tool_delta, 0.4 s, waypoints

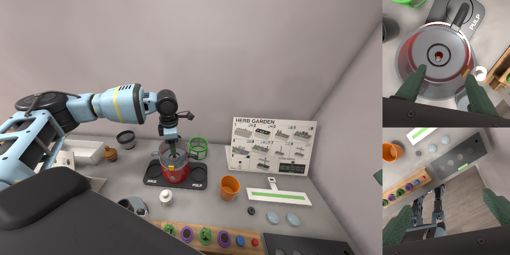R 353 180 84, 0 100 0, 92 0 -40, 110. L -79 406 389, 1 100 0, 18 0 -98, 62. Base. Head 23 38. Camera 1425, 0 61 79, 100 0 0

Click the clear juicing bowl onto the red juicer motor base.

R500500499500500500500 L501483556502501499500 B500500500
